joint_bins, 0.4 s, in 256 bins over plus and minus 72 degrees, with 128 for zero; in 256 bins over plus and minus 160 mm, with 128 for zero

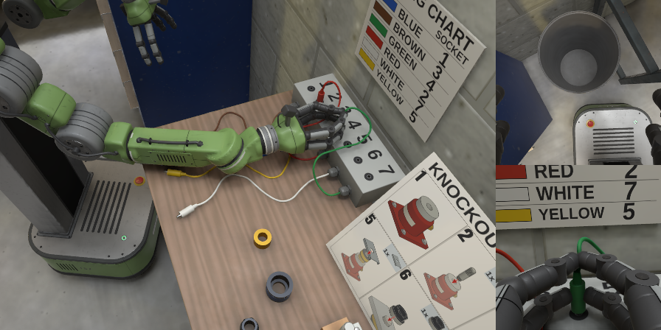R joints 4 22 8 67 91 -32 19, 795 -129 104, 92 40 5, 40 -92 -1, 0, tips 18 -5 146, 18 5 147, -18 11 146, -18 -13 146. L joints -2 -49 43 132 130 135 -142, 327 188 8, 34 -1 -94, -6 -100 -1, 126, tips 18 74 147, 18 -74 147, -18 -74 147, -18 74 147. Torso joints 708. Camera 633 -720 777, -3 56 -83, 100 8 2

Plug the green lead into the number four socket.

128 131 123 125 138 128 117 0 128 128 128 128 128 128 128 128 128 128 128 128 128 128 128 127 128 128 128 255 128 128 128 128 128 128 128 128 128 128 128 128 128
